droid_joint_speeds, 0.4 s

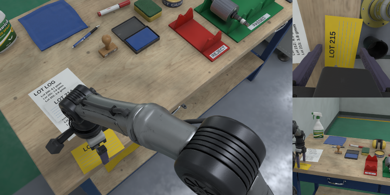R joints -13 18 22 87 0 53 108, 437 100 29, 0 0 -100, -100 9 0, 80. Camera 189 163 696, 36 -34 -87, -65 -76 3

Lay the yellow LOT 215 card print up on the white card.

[0.00, 0.03, 0.04, 0.02, 0.00, -0.09, 0.00, 0.00]
